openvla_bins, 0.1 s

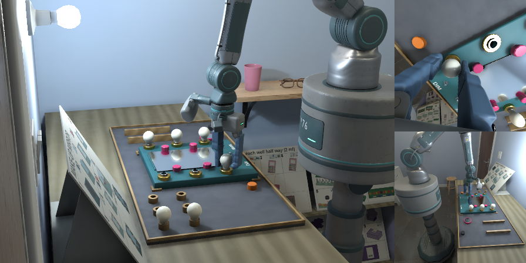R 67 86 1554, -1 94 34, -88 -17 44, 38. Base. Camera 663, 1 -94 -34

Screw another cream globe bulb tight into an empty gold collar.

128 128 128 128 128 128 131 128 128 128
